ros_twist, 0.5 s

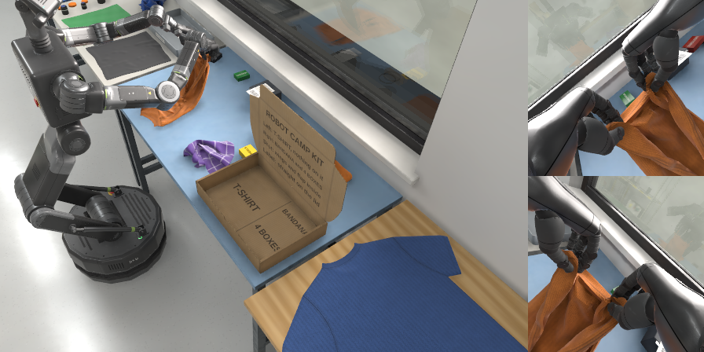R 655 4 214, 3 22 -98, 86 49 14, 0, tips 16 44 122, 17 59 126, 4 58 125, -13 52 122, -28 54 109. L 633 101 213, 10 -16 -98, -96 24 -14, 2, tips 16 -43 122, 20 -60 125, 4 -60 125, -13 -54 121, -28 -56 109. Base. Camera -168 -1655 1385, 39 56 -74, 82 -57 1

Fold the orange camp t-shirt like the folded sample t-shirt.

right_twist: {linear: {x: 0.000, y: 0.000, z: -0.001}, angular: {x: 0.00, y: 0.00, z: 0.00}}
right_gripper: {position: 0.000}
right_thumb: {thumb_x: 0.000, thumb_y: 0.000, thumb_z: 0.000}
right_index: {index_x: 0.000, index_y: 0.000, index_z: 0.000}
right_middle: {middle_x: 0.000, middle_y: 0.000, middle_z: 0.000}
right_ring: {ring_x: 0.000, ring_y: 0.000, ring_z: 0.000}
right_little: {little_x: 0.000, little_y: 0.000, little_z: 0.000}
left_twist: {linear: {x: 0.000, y: -0.001, z: -0.001}, angular: {x: 0.00, y: 0.00, z: 0.00}}
left_gripper: {position: 0.000}
left_thumb: {thumb_x: 0.000, thumb_y: 0.000, thumb_z: 0.000}
left_index: {index_x: 0.000, index_y: 0.000, index_z: 0.000}
left_middle: {middle_x: 0.000, middle_y: 0.000, middle_z: 0.000}
left_ring: {ring_x: 0.000, ring_y: 0.000, ring_z: 0.000}
left_little: {little_x: 0.000, little_y: 0.000, little_z: 0.000}
cmd_vel: {linear: {x: 0.000, y: 0.000}, angular: {z: 0.000}}
